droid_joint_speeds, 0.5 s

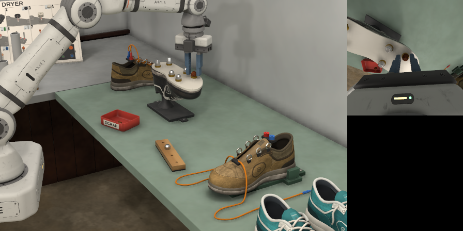R joints -22 40 60 0 80 146, 671 250 179, 1 0 -100, 83 -55 1, 25. Torso joints 339. Camera 371 -1527 777, 12 91 -39, 99 -14 -1

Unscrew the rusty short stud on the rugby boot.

[0.00, 0.01, -0.01, 0.00, 0.02, 0.68, 0.77, 0.000]
